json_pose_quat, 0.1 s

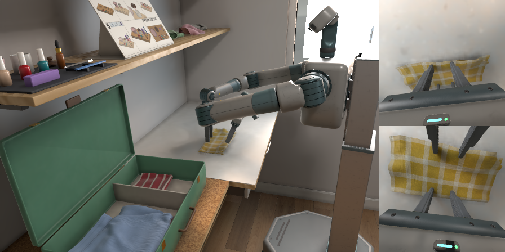R 638 52 19, 0 0 -100, -19 98 0, 52. L 520 28 23, 37 7 -93, -19 98 0, 53. Base. Camera -126 1422 738, 51 -77 -38, -85 -52 -7
{"right": {"position": [0.638, 0.052, 0.019], "rotation": [0.002, -0.098, 0.995, 0.000], "gripper": 0.052}, "left": {"position": [0.520, 0.028, 0.023], "rotation": [0.190, -0.093, 0.977, 0.019], "gripper": 0.053}, "base": [0.000, 0.000, 0.000]}

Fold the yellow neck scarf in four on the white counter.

{"right": {"rotation": [0.003, -0.097, 0.995, 0.000]}, "left": {"gripper": 0.050}}
